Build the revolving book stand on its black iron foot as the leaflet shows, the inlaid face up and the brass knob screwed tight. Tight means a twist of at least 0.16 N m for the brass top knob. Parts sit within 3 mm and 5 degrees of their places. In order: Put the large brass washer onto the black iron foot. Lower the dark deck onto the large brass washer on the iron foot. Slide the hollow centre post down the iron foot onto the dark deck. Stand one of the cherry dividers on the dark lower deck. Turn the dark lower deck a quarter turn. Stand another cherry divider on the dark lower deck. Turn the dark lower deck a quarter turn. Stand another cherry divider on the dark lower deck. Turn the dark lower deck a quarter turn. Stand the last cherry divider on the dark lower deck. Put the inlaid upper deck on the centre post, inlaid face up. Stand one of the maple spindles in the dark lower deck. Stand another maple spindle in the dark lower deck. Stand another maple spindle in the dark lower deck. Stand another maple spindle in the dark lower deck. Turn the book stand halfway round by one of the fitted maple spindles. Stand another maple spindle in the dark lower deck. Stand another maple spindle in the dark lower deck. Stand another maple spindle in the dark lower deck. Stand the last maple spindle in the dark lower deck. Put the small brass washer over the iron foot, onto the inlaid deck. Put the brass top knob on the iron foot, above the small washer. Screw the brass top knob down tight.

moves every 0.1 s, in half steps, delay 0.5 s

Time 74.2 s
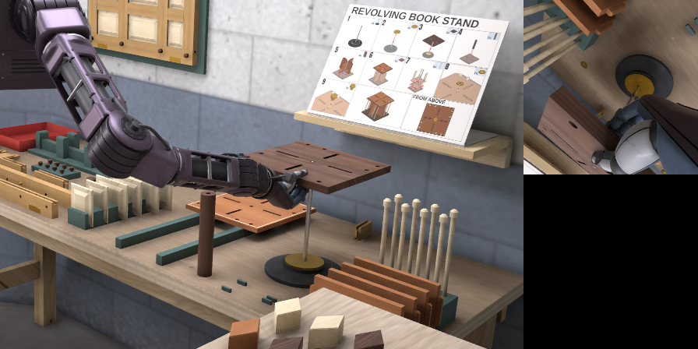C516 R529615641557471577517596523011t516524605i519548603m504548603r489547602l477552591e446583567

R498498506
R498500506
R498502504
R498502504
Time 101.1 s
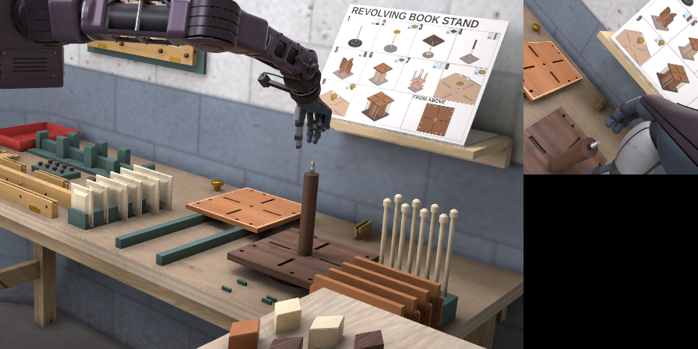C516 R532598661499600499547501588052t513507605i520572605m505572605r491534556l482533550e485534591

B527448526
B525452524
B522457522
B518464518
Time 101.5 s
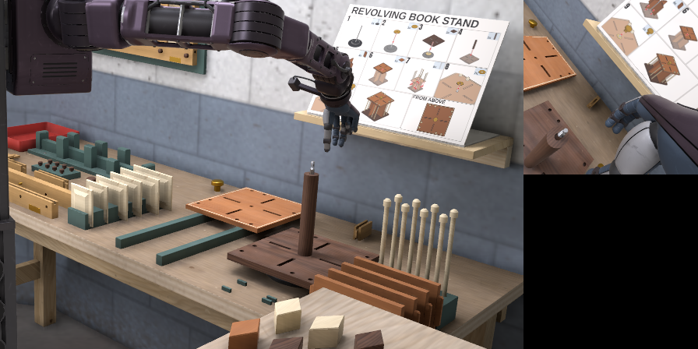C516 R550599660499600499541501591052t513507605i520572605m506572605r491534556l482533550e506534587

B513474513
B508484508
hold
hold
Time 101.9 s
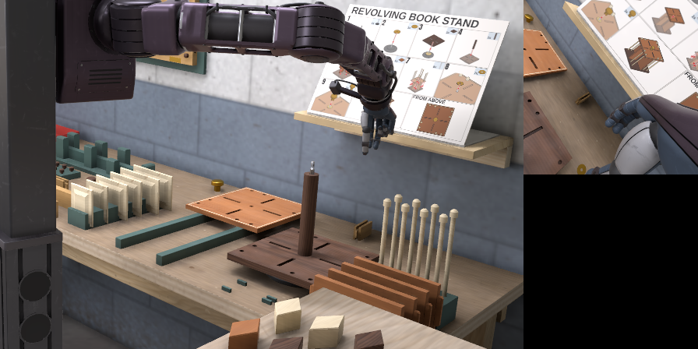C516 R568599660499600499534501594052t513507605i520572605m505572605r491534556l482533550e530534584

hold
hold
hold
hold
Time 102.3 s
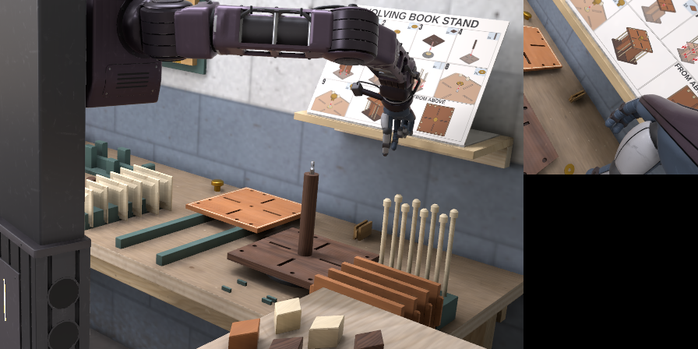C516 R575599661499600499532501595052t513507605i520572605m505572605r491534556l482533550e538533584

hold
hold
hold
Rt499499500i500502500
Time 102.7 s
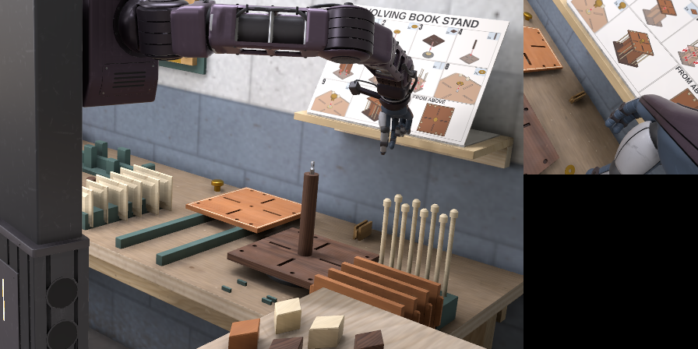C516 R574599661499600499532501595052t513507605i520572605m506572605r491534556l482533550e538534584

Rt499494500i499507500m499504500r500499508l500500502
Rt500488500i499513500m499511501r500502526l502497516
Rt500485498i498513499m498515500r498528544l499514537
Rt500489498m499514500r497550538l494544537
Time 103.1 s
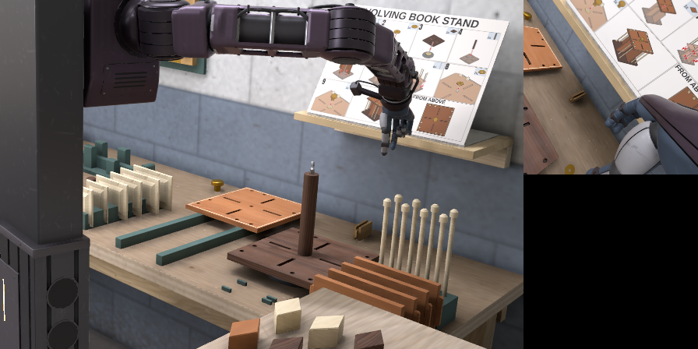C516 R574599661499600499532501595052t513507605i520572605m505572605r491534556l482533550e538534584

Ri499505498m499508499r497547520l491554519
Ri500503499r501529503l495537501
Rr501514498l500517495
Rr501508498l501507496
R496502498502500500500l501505497
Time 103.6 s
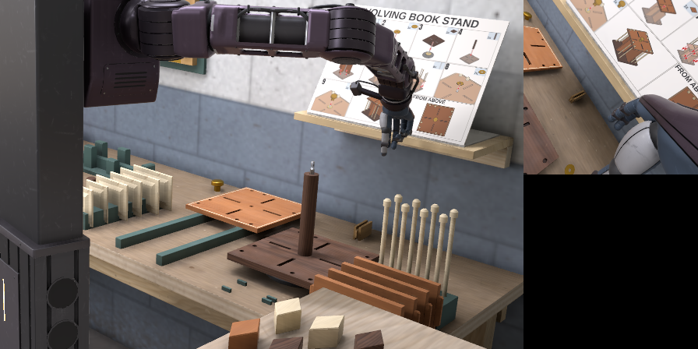C516 R574599661499600499532501595078t513494604i518585605m504584606r489545594l482536579e538534584

R485514493512502499500l500502499
R475530486526504500500t500509501i500493501m500494500r500494500l500497502
R458544475536506501500t500517501i500483501m500488500r500487500l500492505
R448550468540508503500m500488500r500488500
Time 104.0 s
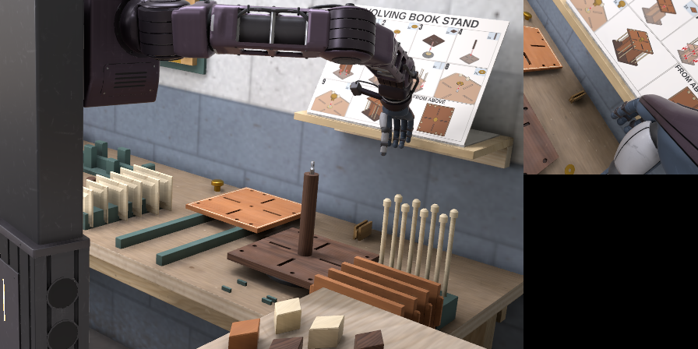C516 R574599661499600499532501595080t512490603i518589604m503590605r489587603l476584588e538534584

R435552454541510507500t500512500i500487500m500488500r500488500l501492504
R428554443539512511500t500513500i500487500m500488500r500488500l500488502
R427552429533516514500t500514500i500487500m500488500r500488500l500488501e458546409
R432548419525516516500t500511500i500489500m500488500r500488500l500488500e452536419
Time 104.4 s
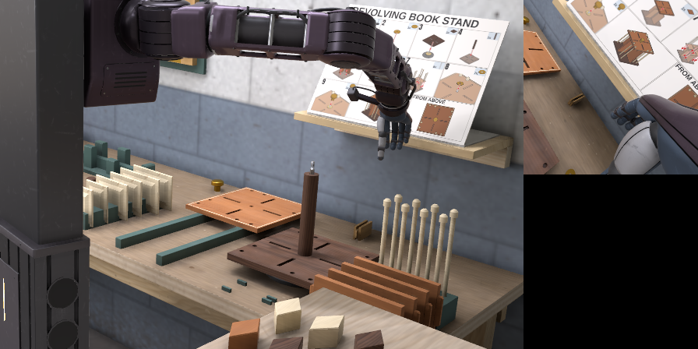C516 R572603660499600510533491594078t512495604i518585605m503586605r489586602l476585587e537538576

R439544408517518517500t500503500i500495500m500489500r500495500l500491500e457516427
R445542402511516517500t500502500i500498500m500495500r500495500l500495500
R457542395505516518500t500499500m500501500r500496500l500497500
R467542394501514516500t501508498i500495499m500500499
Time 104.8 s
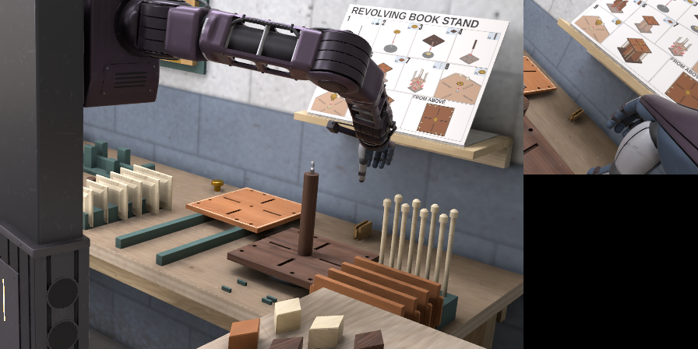C516 R560613651496593536541469586043t512512604i518566605m504570605r489570602l477571592e531546560

R478542389495514516500t500502500i500499500m500499500
R488544389491512517500t501510498i500495499m500495499
R500544390487508517500t500498501i500502501m500498501
R510546391483504519500
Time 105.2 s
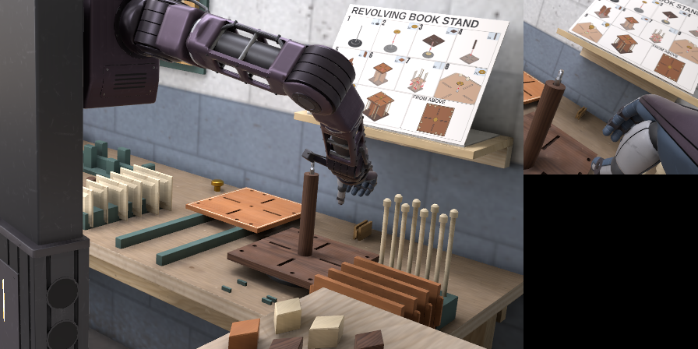C516 R549622632491588547555465576027t512519604i518558605m504559605r489561602l477561592e523547547

R521546398479498519500
R528548406477494520500
R529542426479492519500
R524534446481492515500e518522523
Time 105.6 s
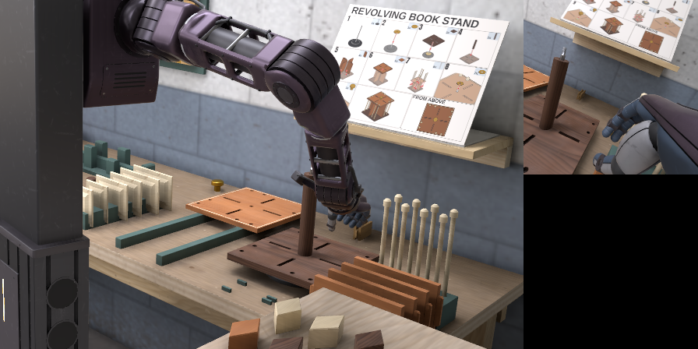C516 R545630610486588545564474572018t513526603i518555605m504558605r489558602l477560592e517545540

R516518473489494509500
R505508490
hold
hold
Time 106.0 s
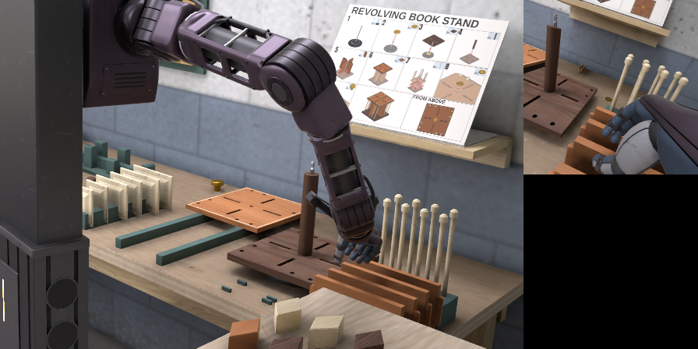C516 R549639590474590533565491575023t513522605i518557606m504558606r489558602l477560592e518546541

hold
hold
hold
R500500504
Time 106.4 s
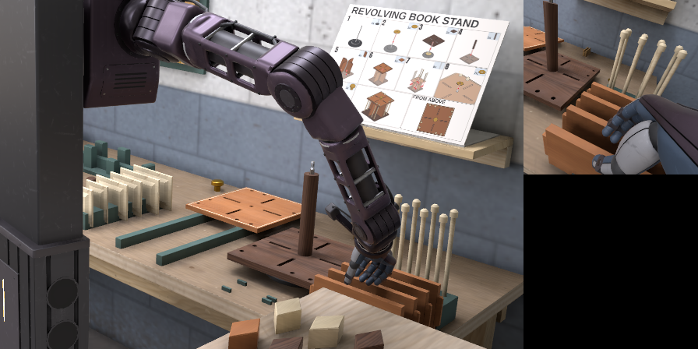C516 R552643584467591527563500578023t513522605i518557606m504558606r489558602l477560592e520548543

hold
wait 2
R498514502
R500530500
R500542502
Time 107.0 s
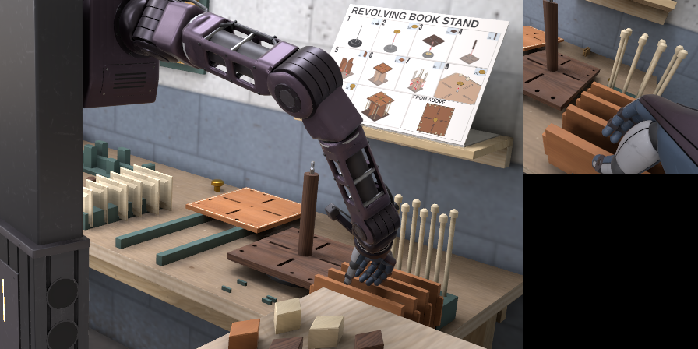C516 R552643585468591527563500578023t513522605i518557606m504558606r489558602l477560592e520548543

R500542502500502500500
R498540502
R498534500
R498522502500500500500
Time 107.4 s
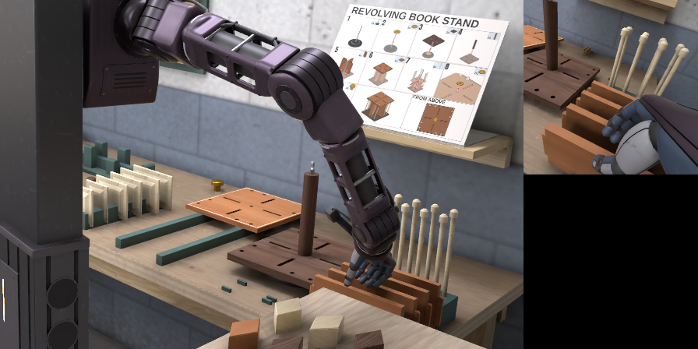C516 R552646584467591527563500578023t513522605i518557606m504558606r489558602l477560592e521550545

hold
hold
Rt500505500i500494500m500494500r500495500l500495500
hold
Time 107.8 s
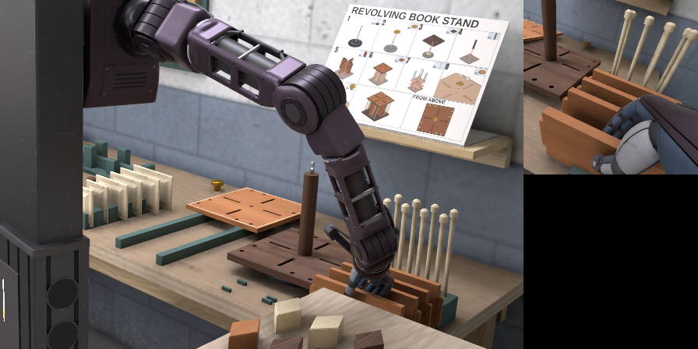C516 R552653584467591527564500577023t513522605i518557606m504558606r489558602l477560592e522557550

Rt500505500i500494500m500494500r500495500l500495500
Rt500505500i500493500m500494500r500495500l500495500
Rt500504500i500494500m500494500r500495500l500495500
Ri500493500m500494500r500495500l500495500
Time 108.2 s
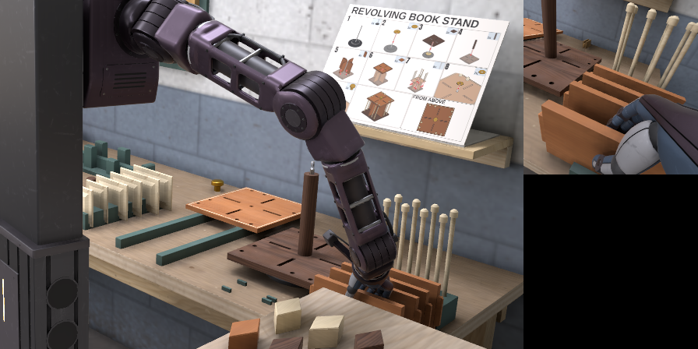C516 R552655585467590527564500577021t513522605i518556606m504556606r489557602l477559592e522558550

R498500500t500508497i499496498m500498498r500492500l500492500
Rt502520492i499491495m500496497
Rt504531486i499486493m500494496r501496498
Rt504532484i499485493m500493496r501493497l501497499
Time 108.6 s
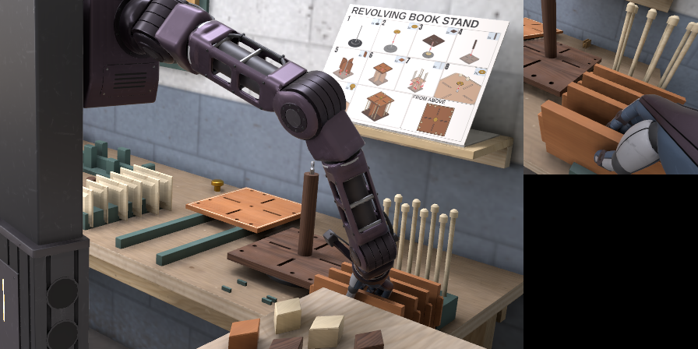C516 R552655585467591527564500577009t513527605i518549606m504549606r489550602l476552592e523558550

hold
Rr501494497
Rt503530485i498484493r501493497
Rl502497499
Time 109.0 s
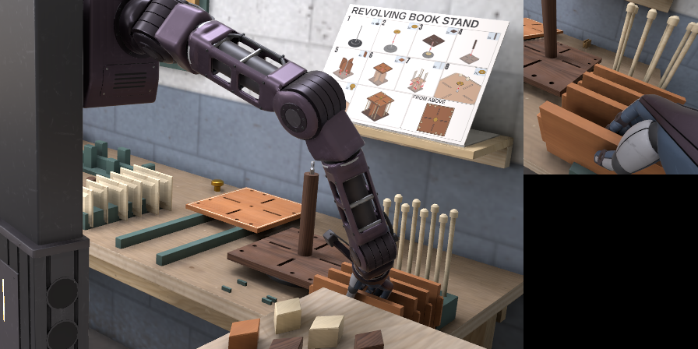C516 R552655585467591527564500577007t513528604i518547605m503548605r489547603l476546592e523558550

hold
hold
R498476500
R498454500
R494434500502500496500
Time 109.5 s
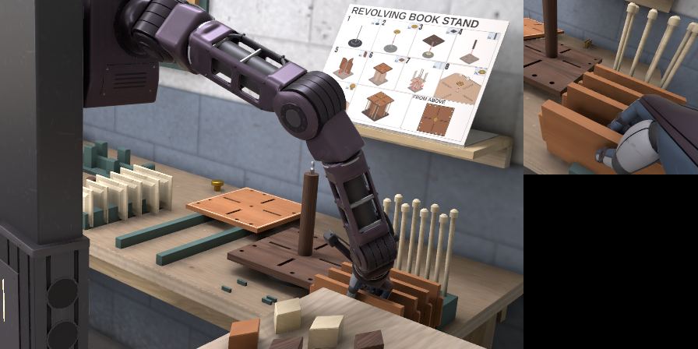C516 R552655585467591527563500578006t512529604i515547605m503548605r489547603l476547592e523558550

R486430503505498492500
R470446506513492483500i503481491m501493497r501496498
R457470509520488475500
R449486512524486470500t500527486i503479490
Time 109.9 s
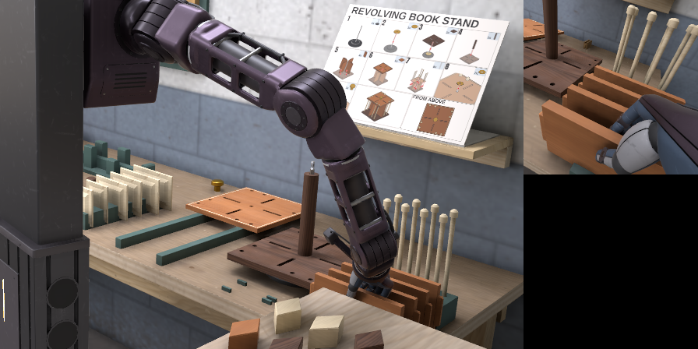C516 R552651585467591527563500577006t512529604i514547605m503548605r488547603l476547592e522555548

R447492514524486466500
R445492514522486464500
R443494516520488465500t498527486i501479491
R441494518517488463500
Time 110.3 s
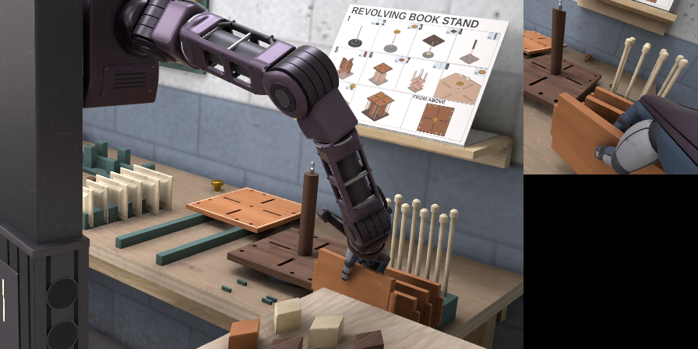C516 R548641585476591532559487580005t515531604i514549606m503547605r489543602l478544591e517547540

R441498520517488463500
R441498520515488461500
R441500522515488461500
R440500526513488461500
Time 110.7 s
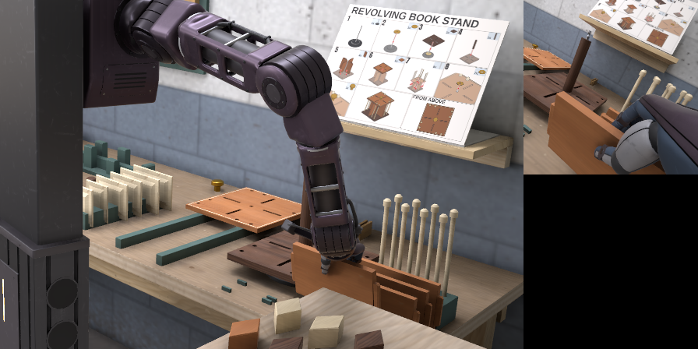C516 R538639588493589545546463581005t515530604i516549606m503547605r489544602l478544591e515547538

R440500528511490461500t497527487
R440500530509490459500
R442502532507490459500
R444502536507488459500
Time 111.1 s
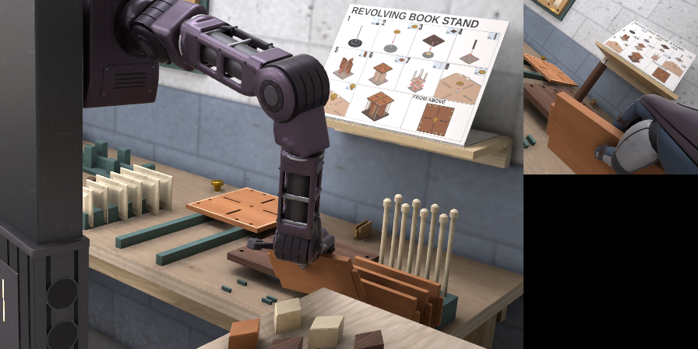C516 R527639592512583554528445579005t515530604i516549606m503547605r489544602l478544591e515551539

R447502538505488460500
R451502540503488458500e488536507
R453500541501488458500t496528486m501494497r501497499
R457500541499488458500
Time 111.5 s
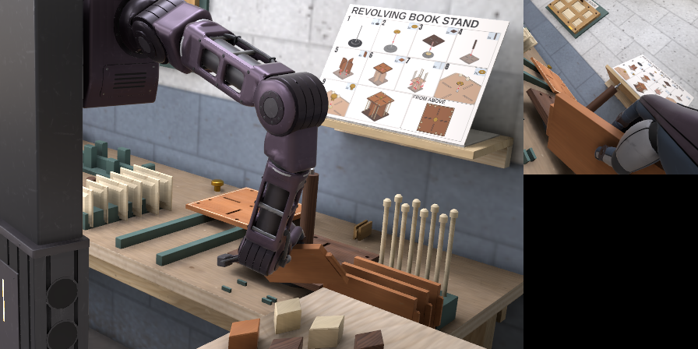C516 R516639598530574561507435576005t514530604i516549606m503547605r489544602l478544591e515558541

R461498543497486460500
R469498546497486460500
R473496548495484460500
R479494548493484460500
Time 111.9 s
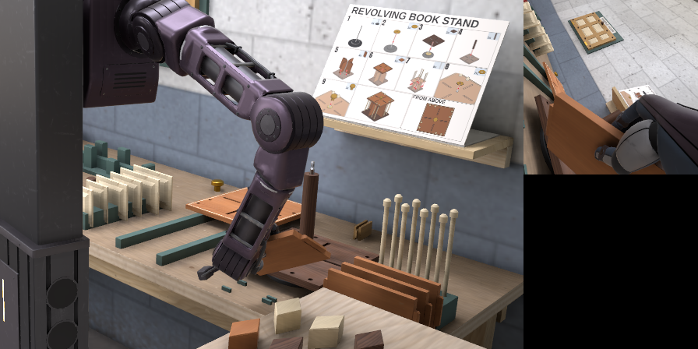C516 R507639605544562565482435574005t514530604i516549606m503547605r489544602l478544591e513565543

R485490547491482461500
R493488549489482463500
R501488550490482465500
R511486549488480465500t496527486i500479490l499500500
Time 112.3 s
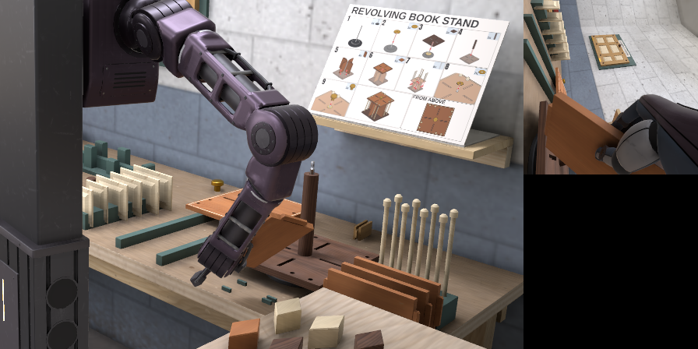C516 R501639614553550569459444572006t514530604i516549606m504548605r490545602l478544591e512570545

R518484551486480465500
R528484550484480465500i500480491
R536484552484480467500t496528486i498484493m500494498l501498500
R546484551480480467500
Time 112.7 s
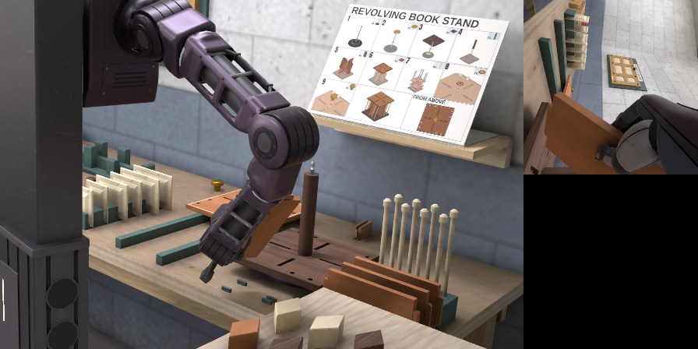C516 R499636623556540572438462569006t514530604i516549606m504548605r490545602l478544591e514570547

R552486551478482469500e523478516
R554496548478486473500i496488495l502496499e524486522
R549510545481490479500i495490496m500495498r500494497
R534526534487494487500
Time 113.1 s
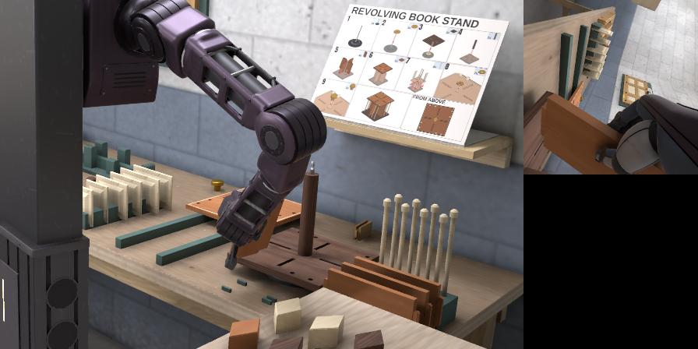C516 R505633633555535576423485562006t512529604i518548606m504547605r490546603l477545592e517567548

R522534525t498529486i497485493l503497499
R509526513
Ri498483492m500494497
hold
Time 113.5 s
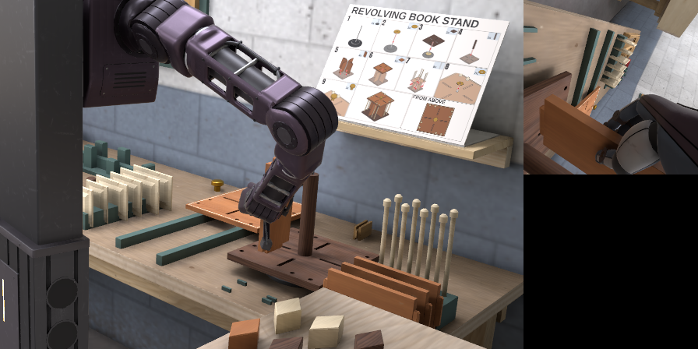C516 R515633642553536576416509554006t512528604i520548606m504547606r490546603l477544592e521565552

hold
Rt499529486i496487495m500495498
R498500502500502500500
R498504504504508502500
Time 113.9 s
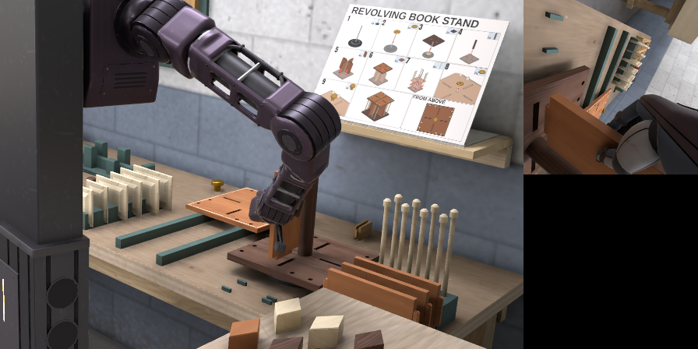C516 R518638646553537576416512553006t512529604i519548606m504547606r489545602l478544592e522568556

R500508506508514501500t500530486i496486494
R500510506510518501500
R500510506508518499500i497484493l501497498
R500506504
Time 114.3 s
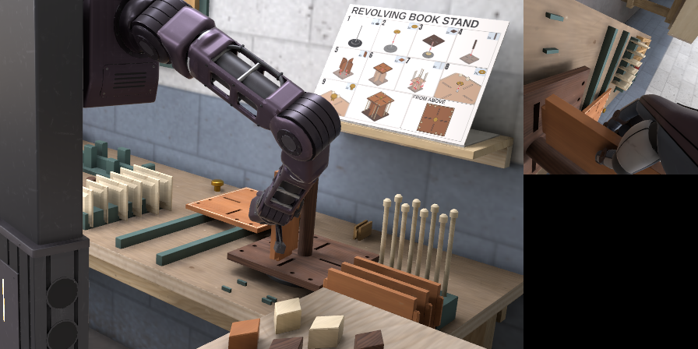C516 R518638646554537576416512553007t512528604i521547606m504547605r489545602l478544592e522568556

R498502502502504500500i498482492l501498499
hold
Ri496484493r501496498l501499499
Ri495487494m500496498l501498499
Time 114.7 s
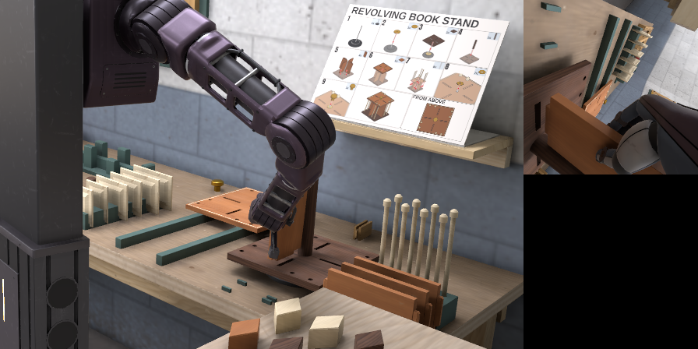C516 R519640646561533572422508562006t512529604i518549606m504547606r489545602l478543592e520573557

hold
Ri498483492l500499500
R500502504496498498500
R502504504492496497500t500529486i495485493
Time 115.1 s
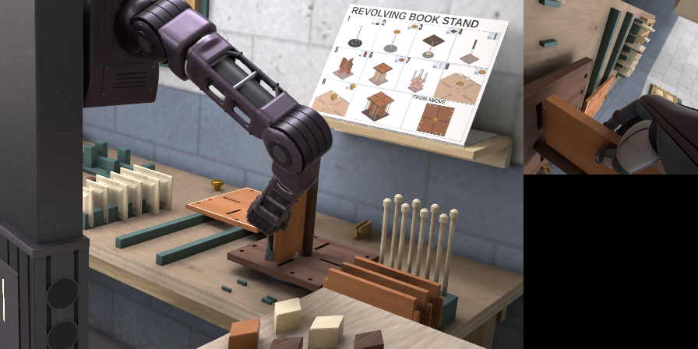C516 R519640646562533571423507564006t512528605i521547606m504547606r489545602l478544592e519573557

Ri493488495l501497499
R500502502496498498500t501531485
R498506502498500500500i499483493
R498512502t502528487i500480491m500494498
